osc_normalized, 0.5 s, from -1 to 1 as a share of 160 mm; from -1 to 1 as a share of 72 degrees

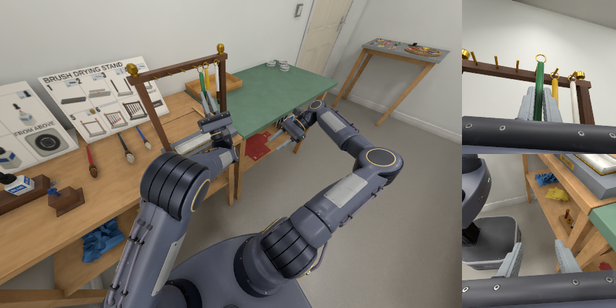R 421 -431 874, 4 80 -60, 100 -1 5, 50. L 533 -159 1117, 66 7 75, 10 -100 0, 12. Base. Camera 44 -35 1381, 60 -27 -75, -41 -91 0

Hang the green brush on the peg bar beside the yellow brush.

[0.000, 0.000, 0.000, 0.000, 0.000, 0.000, 0.10, 0.008, -0.004, 0.000, 0.000, 0.000, 0.000, 0.99, 0.000, 0.000, 0.000]
